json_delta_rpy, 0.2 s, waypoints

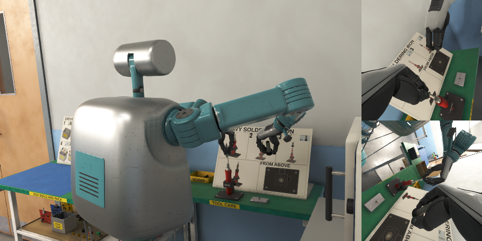R 544 -190 212, 44 19 -88, -24 97 8, 21, tips 16 26 125, 22 63 126, 4 61 125. L 473 -34 202, 5 -2 -100, -97 25 -5, 0, tips 15 -39 124, 21 -51 125, 3 -56 125. Base. Camera -626 -941 586, 67 72 -17, 72 -69 -7

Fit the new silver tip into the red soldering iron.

{"right": {"position": {"x": 0.2, "y": -0.1, "z": -0.2}, "grip": 0.06, "thumb": {"thumb_x": 0.8, "thumb_y": 8.1, "thumb_z": -1.5}, "index": {"index_x": -0.5, "index_y": -8.3, "index_z": -2.8}, "middle": {"middle_x": 0.2, "middle_y": -1.6, "middle_z": -1.0}}, "left": {"position": {"x": 0.0, "y": 0.0, "z": -14.0}, "rotation": {"roll": 0.1, "pitch": 0.1, "yaw": 0.0}, "thumb": {"thumb_x": -0.7, "thumb_y": -6.2, "thumb_z": -2.0}, "index": {"index_x": -0.2, "index_y": 1.7, "index_z": -0.6}, "middle": {"middle_x": 0.5, "middle_y": 4.3, "middle_z": -1.9}}, "base": {"forward": 0.0, "left": -0.1, "turn_left": 0.0}}
